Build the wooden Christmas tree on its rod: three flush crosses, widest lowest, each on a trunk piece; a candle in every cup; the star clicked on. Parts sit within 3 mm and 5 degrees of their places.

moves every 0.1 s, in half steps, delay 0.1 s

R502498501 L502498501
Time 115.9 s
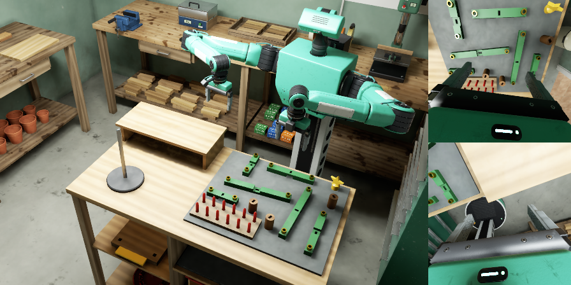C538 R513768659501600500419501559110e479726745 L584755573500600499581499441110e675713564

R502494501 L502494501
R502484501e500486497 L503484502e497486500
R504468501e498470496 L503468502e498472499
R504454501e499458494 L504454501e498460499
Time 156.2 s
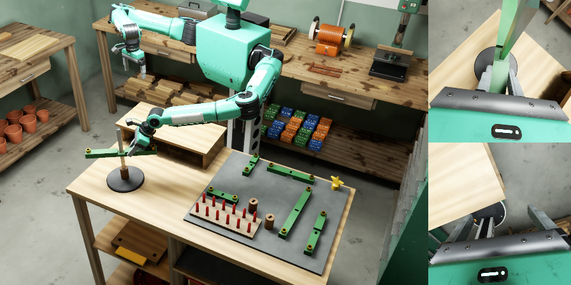C538 R411753701501600500423501563110e381711789 L417792593442581493488500599029e540729599

L504556501
L504542501
L502528501
L503522500
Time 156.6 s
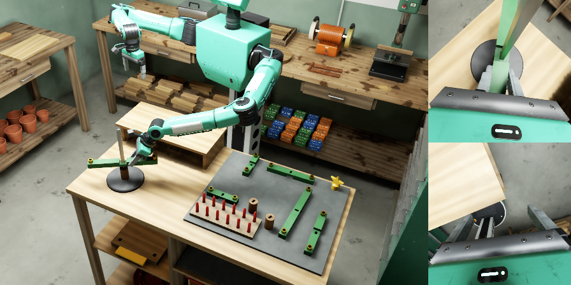C538 R411752701501600500423501563110e381711789 L417803593442581493488500599029e539735599

L504518501
L504510501
hold
hold
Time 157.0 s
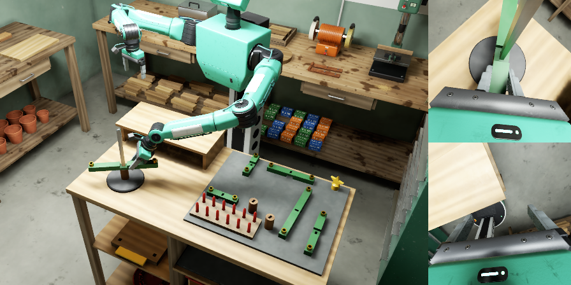C538 R411752701501600500423501563110e381711789 L417807593442581493488500599029e539736600

L502500501500500500523
hold
hold
hold
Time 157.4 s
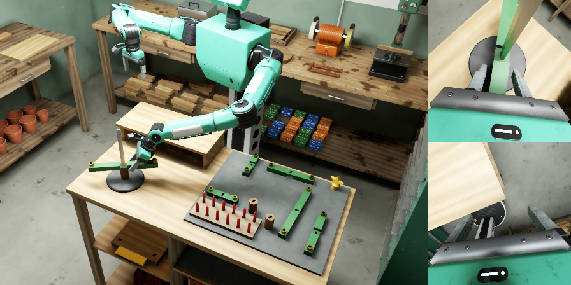C538 R411753701501600500423501563110e381711789 L417807593442581493488500599052e538736600

L512486502
L526466503
L536448503
L536436506e531460487
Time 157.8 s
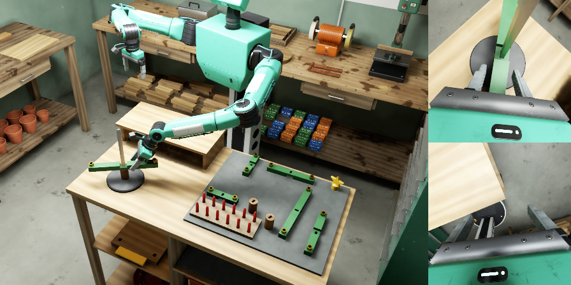C538 R411753701501600500423501563110e381711789 L421801594442581493487500599052e543732598

Re499500494 L547444499501498498500
L568462488501492498500
L589484479500488500500
L604502476500486500500
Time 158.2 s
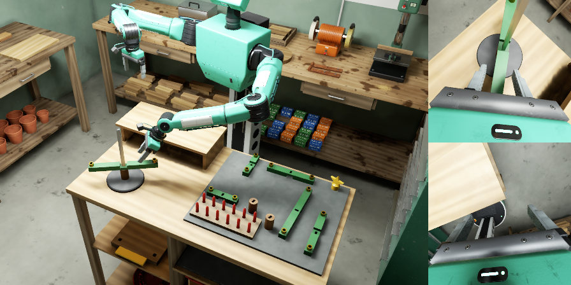C538 R411752701501600500423501563110e381710789 L432793592442581490483500599052e557725594

L608506474500484500500
L610508475501484498500
L608508477501484498500
L607508475500484500500
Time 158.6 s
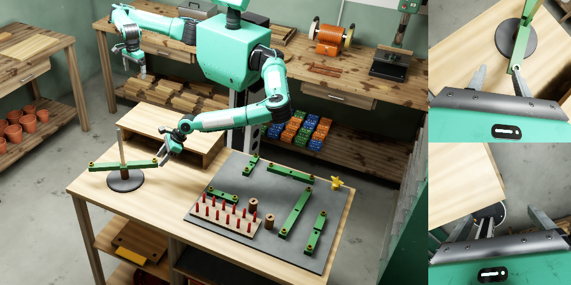C538 R411752701501600500423501563110e381711789 L458794586444581483470500595052e578725592

L607508475500484500500
L608508474500484500500e591502514
L608508474501486498500e587498519
L607506475501486498500e591502524
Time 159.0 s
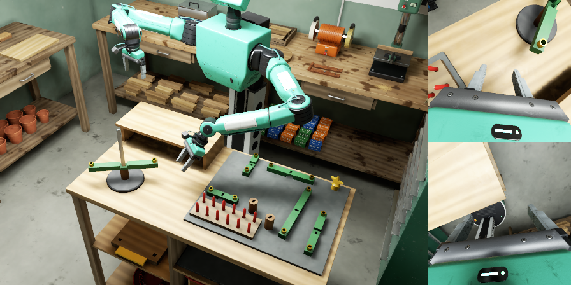C538 R411752701501600500423501563110e381710789 L478796580446581477460500592052e600726596

L607508475500484500500e589504530
L607508475500484500500e586504533
L607506475500484500500e584504539
L607506475500484500500
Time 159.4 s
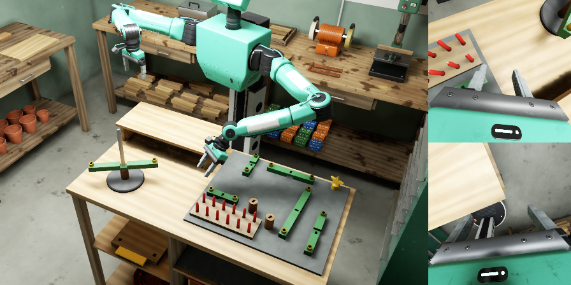C538 R411752701501600500423501563110e381710789 L502798575449581471450500586052e621727603

L607508475500484500500
L607508475500484497500
L607506475500484497500
L607506475500484500500
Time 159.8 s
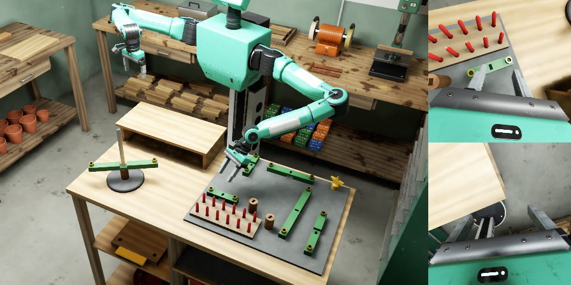C538 R411752701501600500423501563110e381710789 L528800568454581464439500579052e638728615

L607506475500484500500
L607506475500484500500
L607506475500484500500
L607506475500484500500
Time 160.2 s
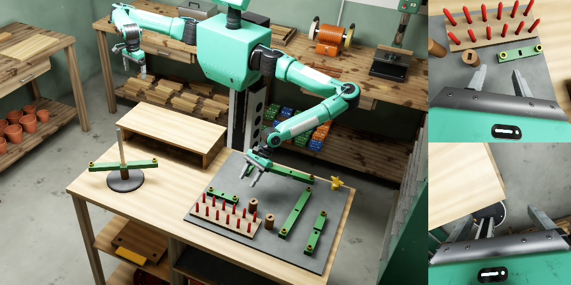C538 R411752701501600500423501563110e381710789 L552802563458581459429499571052e652728628

L607508475498484499500e541504558
L607506475498484499500e536508554
L607506475500484500500e533506552
L608506477500484500500
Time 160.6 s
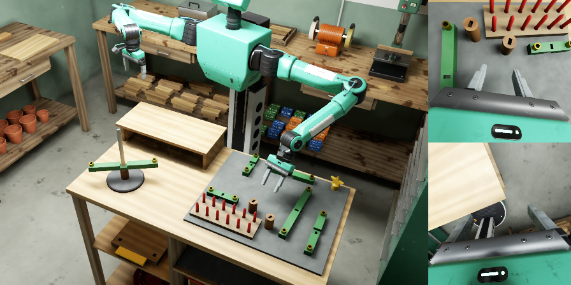C538 R411752701501600500423501563110e381710788 L575804557464581454421500562052e661729641

L607508475498484499500
L603508477498484499500
L583514482500486500500
L549528490e500504503
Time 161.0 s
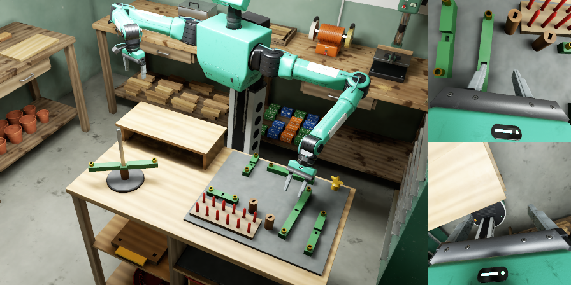C538 R411752701501600500423501563110e381710788 L595806552469581451415500553052e665728649

L520530498e497508495
L504514501e498504496
L500500503498498499500
hold
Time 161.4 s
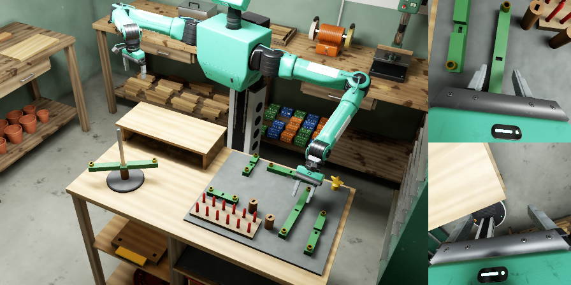C538 R411752700501600500423501563110e381710788 L599811551470581450414500552052e665729649

hold
hold
hold
L499498502
L496498502
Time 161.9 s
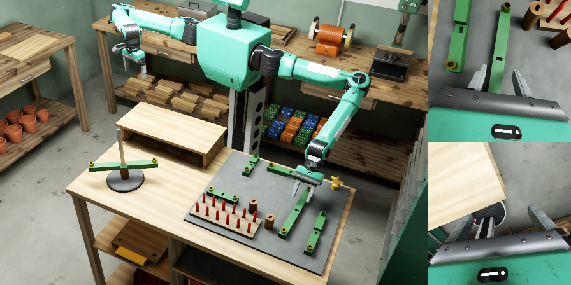C538 R411752700501600500423501563110e381710788 L599811551470581450414500551052e665729649

L495498503
hold
hold
L502514501
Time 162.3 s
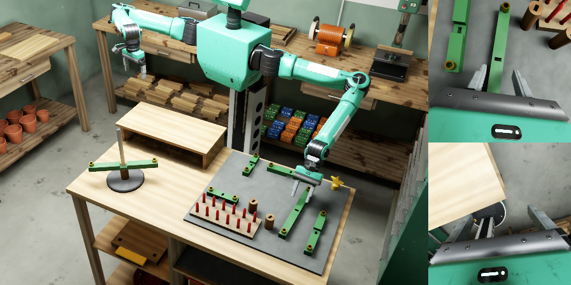C538 R411752701501600500423501563110e381710788 L598811551470581450414500551052e665729648

L504532498
L506542499
L504540498
L503532500
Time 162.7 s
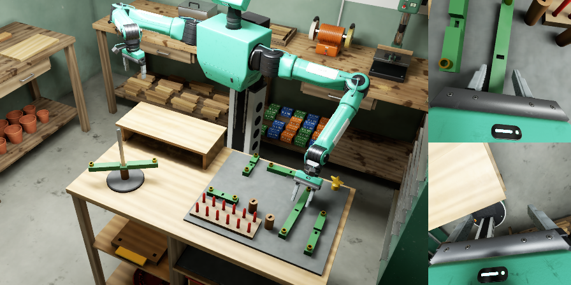C538 R411752700501600500423501563110e381710788 L599819551470581450414500551052e663729644

L500522503500500500500
L499510504
hold
hold
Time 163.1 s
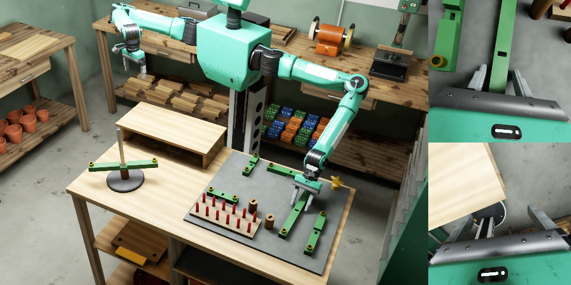C538 R411752700501600500423501563110e381710788 L599823551470581450414500551052e662729642

L502498501500500500460
L502498501500500500460
L500496503500500500460
L500496503500500500490
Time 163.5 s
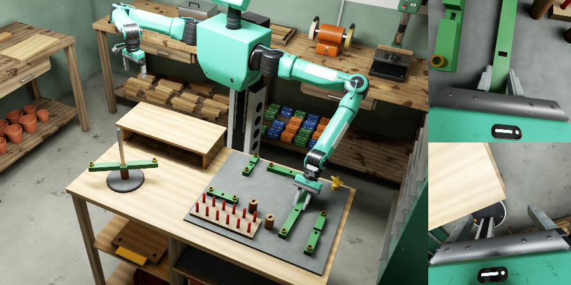C538 R411752700501600500423501563110e381710788 L599823550470581450414500551029e662729642

L500482503500500500490
L500456503500500500490
L499426502
L498406503e517506534
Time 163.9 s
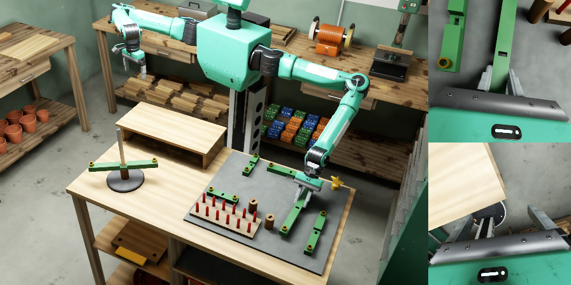C538 R411752700501600500423501563110e381710788 L599812550470582451414500551029e664728646

L496396505e517508534
L492392504e511504524
L478396505500498500500e506504512
L461402510500496500500e500506500
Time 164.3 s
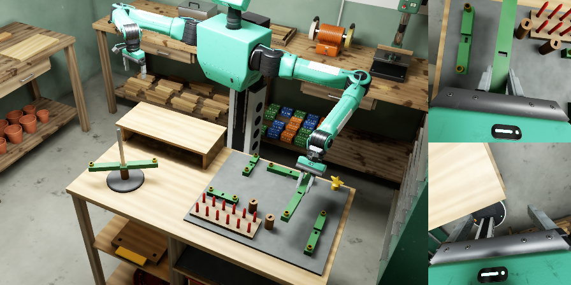C538 R411752701501600500423501563110e381711788 L596790551471582450414500550029e667730652

L442414515500494500500
L424430521499494502500
L410448523499492502500
L403464525500492500500
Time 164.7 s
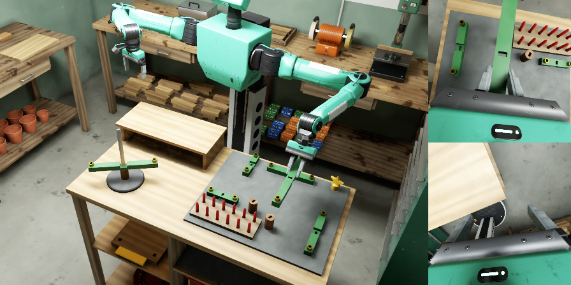C538 R411752701501600500423501563110e381710788 L579776555474582449411500545029e664729647

L399472527500492500500
L399476527500490500500
L401476528500490500500
L401476528499492502500
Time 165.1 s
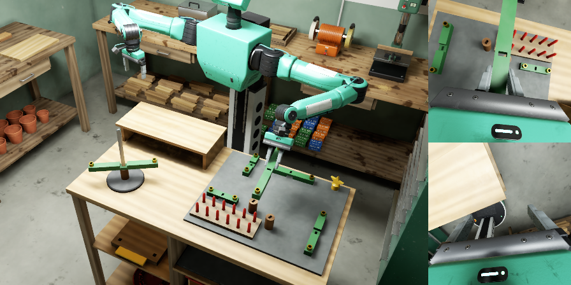C538 R411752700501600500423501563110e381710788 L560772560478582447408500539029e655727632

L399478530499492502500
L399478527500492500500
L399476527500492500500
Re500502497 L399476527500492500500e406480425
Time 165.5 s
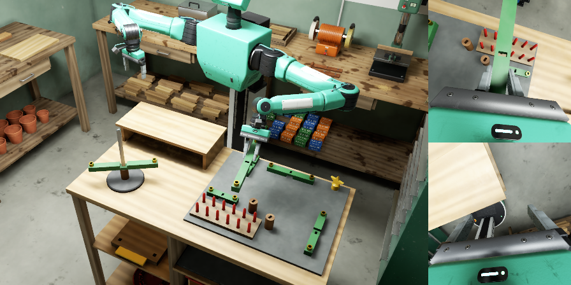C538 R411752700501600500423501563110e381710788 L538768565481582446406500533029e639726615

L399476527500492500500
L401474528497492500500
L401476528499490502500
L401476528500490500500
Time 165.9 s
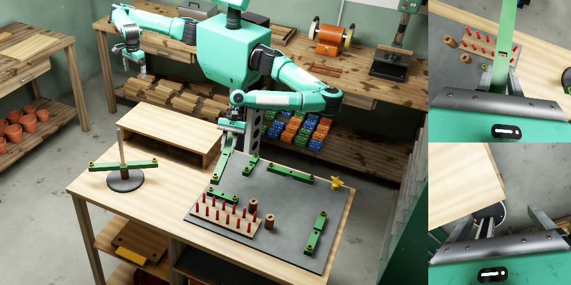C538 R411752701501600500423501563110e381710788 L516763570485582444403500526029e617721602

L401478528500492500500e382474459
L402478527498492499500e383474467
L402474527499492502500
L401476528499492502500
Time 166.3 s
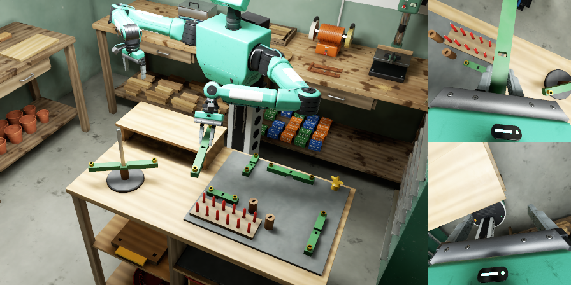C538 R411752701501600500423501563110e381711789 L493758576489582443402500519029e592716594

L399476527499490502500
L400476525500490500500
L402478527500492500500e381478507
L402476527499492502500
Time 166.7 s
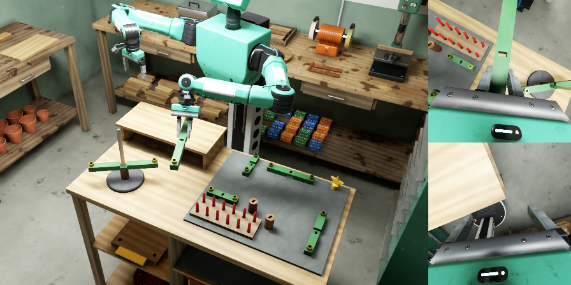C538 R411752701501600500423501563110e381711789 L471754581494582443401500512029e566713594

L402474527497492500500
L403476528499490502500
L402476527499490502500
L403476525499492502500
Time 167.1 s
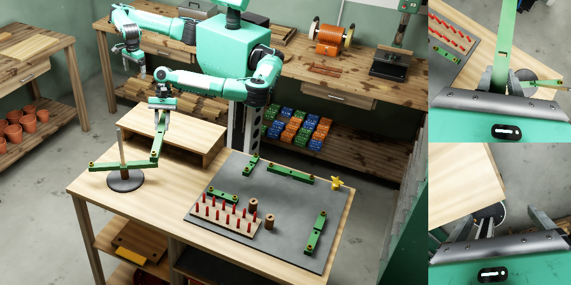C538 R411752701501600500423501563110e381711789 L449749587498582443400500504029e541710600

L402476527499492502500
L403476525499492502500
L403476525499492502500
L403476525499492502500
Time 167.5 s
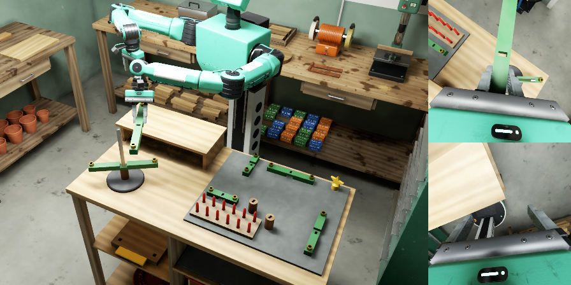C538 R411753701501600500423501563110e381711789 L427745592502582443400500497029e518708612

L406476525496492502500
L410476523496492502500
L418482519499492502500
L436498516499494502500
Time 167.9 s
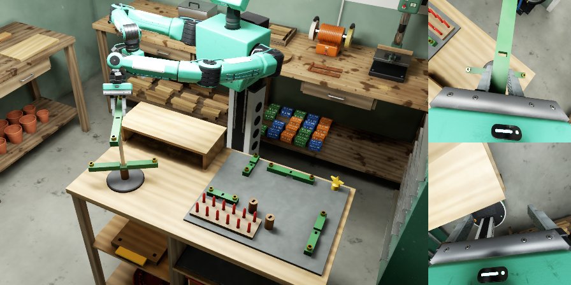C538 R411753701501600500423501563110e381711789 L406741597506582443400501490029e496707634

L452514512496496502500
L472526506
L493536502499500502500
L507530495
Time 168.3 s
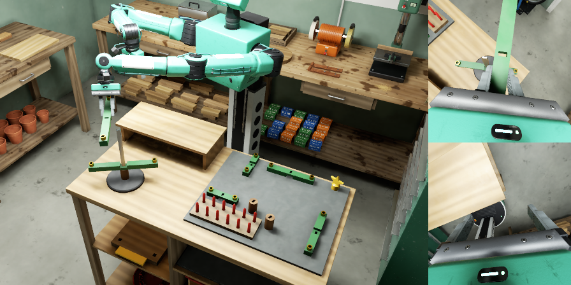C538 R411753701501600500423501563110e381710788 L398747600507582443401500488029e487712648

L508514496
hold
hold
L507496503
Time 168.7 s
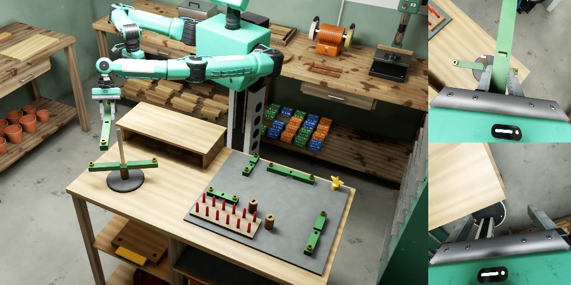C538 R411752701501600500423501563110e381711788 L398749599506582443401500488029e487713647

hold
L513498500
L530502504500498500500
L547504505
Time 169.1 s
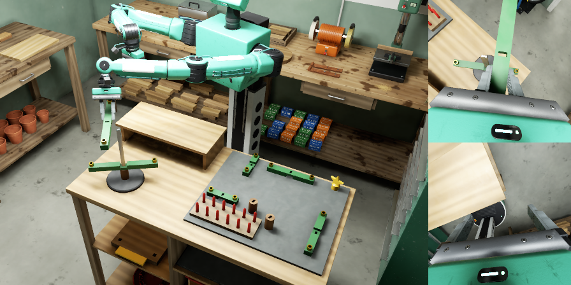C538 R411753701501600500423501563110e381710788 L402749600507581442401500488029e490712642

L553512504498498499500
L545520505
L525528504
L507530503
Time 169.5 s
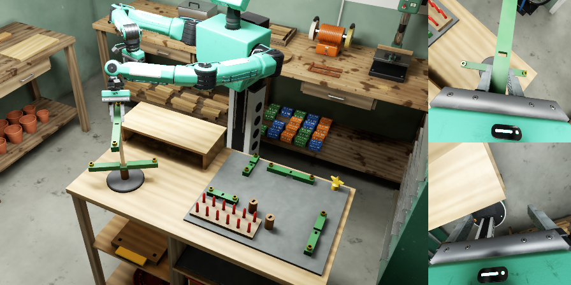C538 R411752701501600500423501563110e381711789 L408754600508581442401500487029e498713630

L503526502
L504520501
L506510499
hold
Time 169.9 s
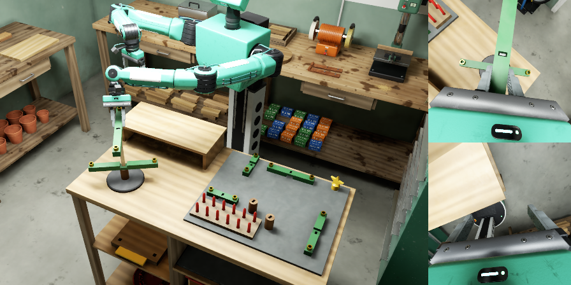C538 R411753701501600500423501563110e381711788 L408759600508581442401500487029e498716630

hold
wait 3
L507496501
L510496500
hold
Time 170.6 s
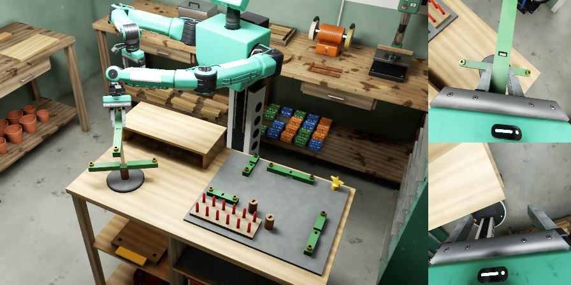C538 R411753701501600500423501563110e381711788 L408759600507581442401500488029e498715629

hold
L509520502
L509546502
L508564499
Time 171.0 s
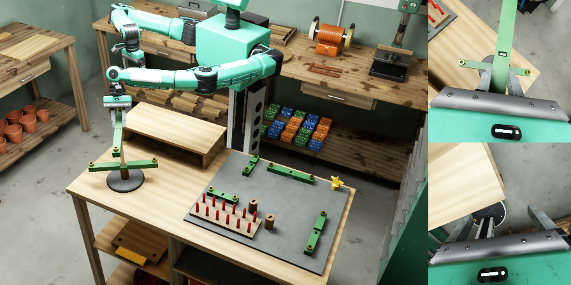C538 R411752701501600500423501563110e381711788 L408762600507581442401500488029e498718628

L508570499
L508572499
L510572500
L510570500
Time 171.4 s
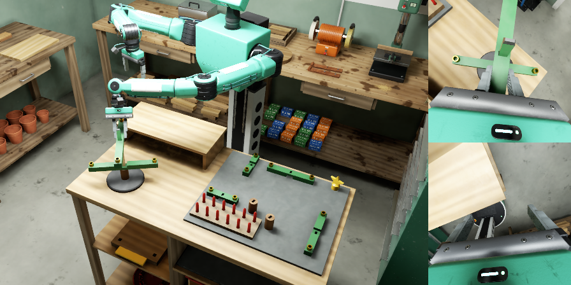C538 R411753701501600500423501563110e381710788 L408777600507581442401500488029e498726628

L510572500
L510574500
L510572500
L510562500
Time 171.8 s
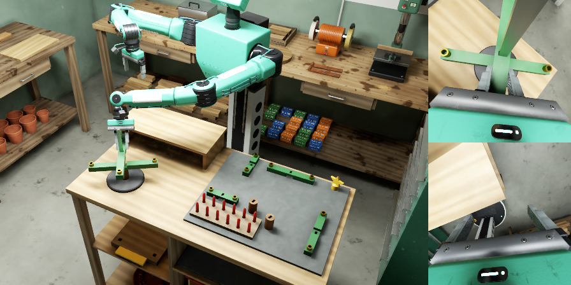C538 R411753701501600500423501563110e381710788 L408794600507581442401500488029e497735629

L510552500
L510538500
L510530500
L510524500
